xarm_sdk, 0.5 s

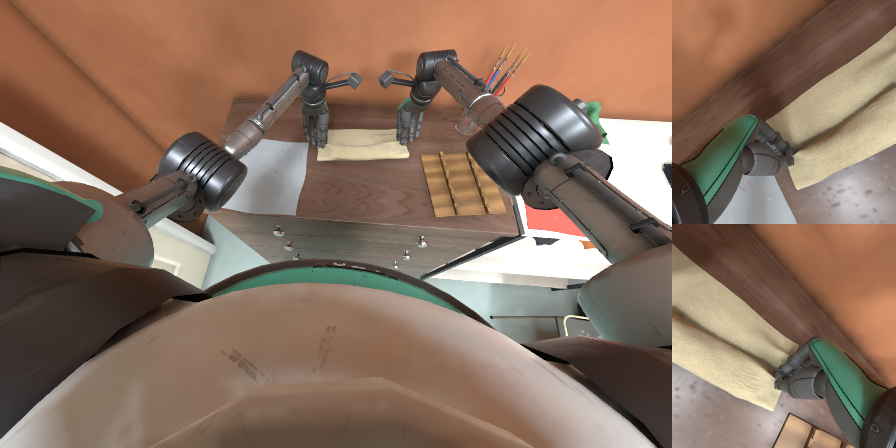R 598 -114 182, -46 -9 -88, 87 15 -47, 0, tips 15 41 126, 22 53 126, 3 50 126, -12 47 122, -28 49 109. L 558 127 175, -48 -9 -87, -86 -16 49, 0, tips 15 -40 126, 22 -52 126, 5 -50 126, -13 -47 122, -28 -49 109. Base. Head 9 66. Camera 72 9 719, 38 6 -92, 15 -99 0
right.set_servo_cartesian([597.8, -114.0, 181.8, -152.1, 0.5, 100.3])
right.set_gripper_position(0)
right.move_thumb(15.0, 41.4, 125.5)
right.move_index(22.0, 52.9, 126.5)
right.move_middle(3.4, 49.6, 125.8)
right.move_ring(-12.5, 46.9, 121.6)
right.move_little(-27.8, 49.2, 109.4)
left.set_servo_cartesian([557.7, 126.5, 175.4, 150.9, 0.2, -79.6])
left.set_gripper_position(0)
left.move_thumb(15.4, -40.4, 125.6)
left.move_index(22.0, -52.3, 126.3)
left.move_middle(4.6, -49.9, 125.6)
left.move_ring(-12.7, -47.1, 121.8)
left.move_little(-27.8, -48.9, 109.0)
base.move(0.0, 0.0, 0.0)
head.move(8.6, 65.8)

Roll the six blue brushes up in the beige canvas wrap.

right.set_servo_cartesian([601.1, -113.1, 179.0, -154.5, 0.5, 100.2])
right.set_gripper_position(1)
right.move_thumb(16.3, 55.3, 121.0)
right.move_index(20.5, 43.1, 123.3)
right.move_middle(3.9, 46.5, 124.2)
right.move_ring(-12.5, 47.6, 121.6)
right.move_little(-27.7, 49.4, 109.4)
left.set_servo_cartesian([558.3, 126.6, 174.8, 153.3, 0.1, -79.6])
left.move_thumb(16.5, -54.7, 120.9)
left.move_index(20.6, -43.1, 123.3)
left.move_middle(4.2, -47.8, 124.3)
left.move_ring(-12.7, -47.3, 121.7)
left.move_little(-27.5, -49.1, 108.7)
base.move(0.0, 0.2, 0.0)
head.move(8.5, 65.7)
